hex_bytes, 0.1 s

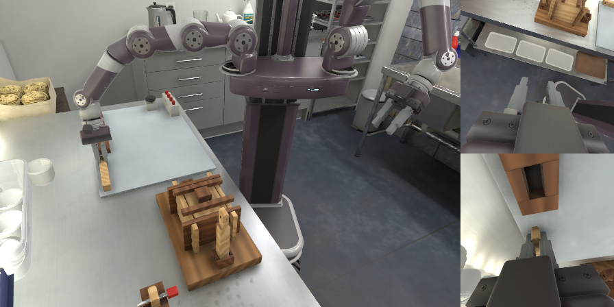R -435 647 834, 16 93 -34, 91 0 42, 14. L 452 400 718, -57 75 -34, -51 0 86, 36. Base. Camera 673, 2 58 81, 100 -4 0

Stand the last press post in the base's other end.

800800800800800800FF58008008008008008009E4800800800
